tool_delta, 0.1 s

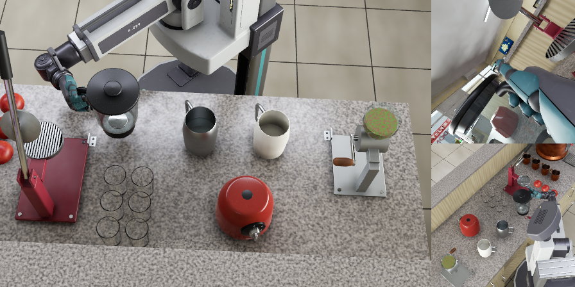R -293 1414 911, 97 -20 -15, -17 -9 -98, 0, tips 65 95 80, 21 34 69, 5 27 58, -11 25 52, -27 34 64. Camera 2501, 3 88 47, 100 -3 0

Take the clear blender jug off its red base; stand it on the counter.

R474493495501500500500t500500500i501500496m500502497r500501497l500501499
